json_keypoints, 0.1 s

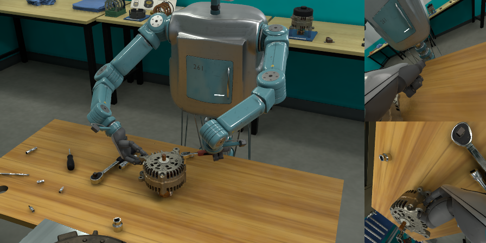R 562 -92 130, 13 99 1, 0 1 -100, 7, tips 18 38 122, 22 67 126, 4 53 121. L 499 169 102, -4 16 -99, 88 47 4, 0, tips 54 -100 78, 24 -43 56, 5 -40 53. Base. Camera 1671 512 958, -81 -33 -48, -38 93 -1
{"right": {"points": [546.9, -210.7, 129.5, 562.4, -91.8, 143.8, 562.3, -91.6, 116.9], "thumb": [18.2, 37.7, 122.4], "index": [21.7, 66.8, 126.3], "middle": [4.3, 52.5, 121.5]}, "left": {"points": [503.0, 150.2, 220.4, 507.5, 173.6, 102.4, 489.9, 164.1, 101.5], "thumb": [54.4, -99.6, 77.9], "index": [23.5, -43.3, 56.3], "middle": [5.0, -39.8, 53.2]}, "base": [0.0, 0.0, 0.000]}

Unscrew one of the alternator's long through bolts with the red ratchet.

{"right": {"points": [546.6, -210.6, 125.5, 562.1, -91.6, 136.4, 561.9, -91.5, 116.0], "thumb": [22.0, 66.7, 106.7], "index": [20.4, 47.4, 120.1], "middle": [4.3, 52.7, 121.6]}, "left": {"points": [506.2, 149.4, 221.0, 510.5, 173.7, 103.2, 492.6, 164.9, 102.4], "thumb": [54.3, -99.6, 78.0], "index": [23.5, -47.8, 54.9], "middle": [4.7, -45.7, 52.3]}, "base": [0.0, -0.1, 0.000]}
